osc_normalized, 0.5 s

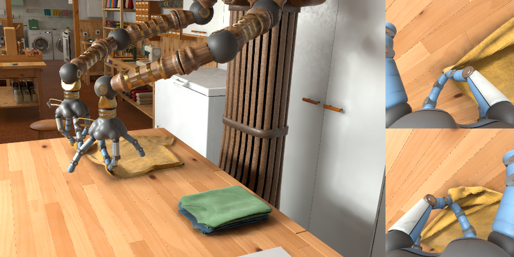R 817 -78 914, 0 1 -100, -100 9 0, 0, tips 0 -4 175, 140 0 161, 0 15 175, -140 0 161. L 783 237 908, 0 0 -100, 11 -99 0, 0, tips 0 0 172, 140 0 160, 2 -17 176, -138 0 161. Base. Camera 1242 1494 1440, -52 -80 -28, -84 54 3

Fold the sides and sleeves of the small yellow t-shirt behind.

[0.051, 0.001, -0.074, 0.000, 0.000, 0.000, 1.00, 0.000, 0.000, 0.000, 0.000, 0.000, 0.000, 0.000, 0.000, 0.000, 0.000, 0.000, 0.000, 0.021, -0.003, -0.022, 0.000, 0.000, 0.000, 1.00, 0.000, 0.000, 0.000, 0.000, 0.000, 0.000, 0.000, 0.000, 0.000, 0.000, 0.000, 0.000, 0.000, 0.000, 0.000]
